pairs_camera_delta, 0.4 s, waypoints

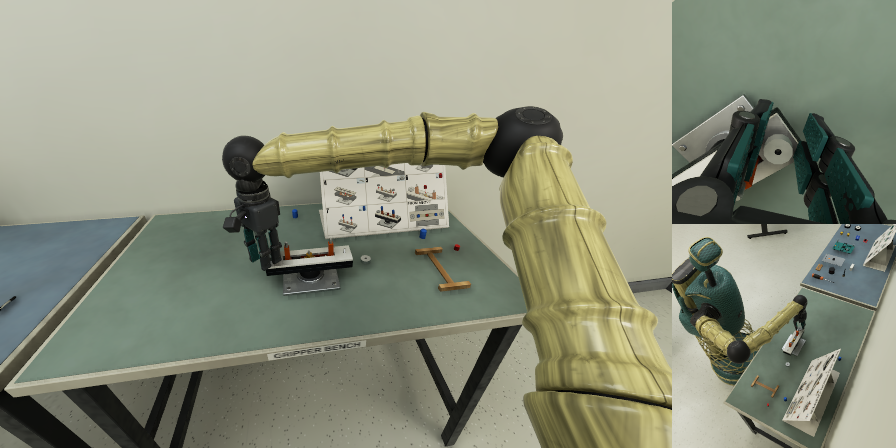R -168 73 629, 1 85 53, -75 -35 57, 34. Head -14 32. Camera 487, 0 -85 -53

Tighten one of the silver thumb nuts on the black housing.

position x=+4 y=+1 z=-2 rotation rx=-0.4 ry=-11.6 rz=-7.4 grip=-17
